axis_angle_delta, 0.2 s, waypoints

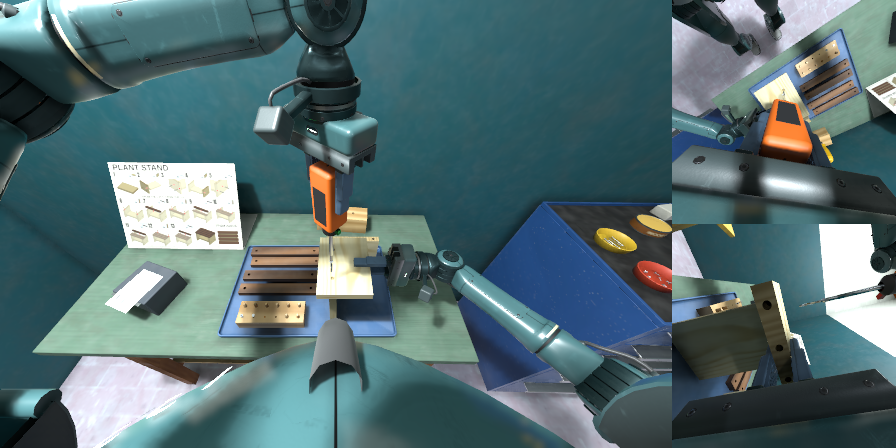R 415 -54 198, 1 100 -1, 0 1 100, 18. L 374 10 435, 0 1 -100, 70 71 0, 42. Base. Head 0 45. Camera 110 0 644, 71 0 -71, 0 -100 0

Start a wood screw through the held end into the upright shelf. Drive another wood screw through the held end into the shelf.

right position: 0.0 -0.1 -0.5; rotation: -1.00 0.01 -0.05 1.4; gripper: 0.0
left position: 0.0 0.0 0.1; gripper: 3.2
base: 0.0 0.0 0.0
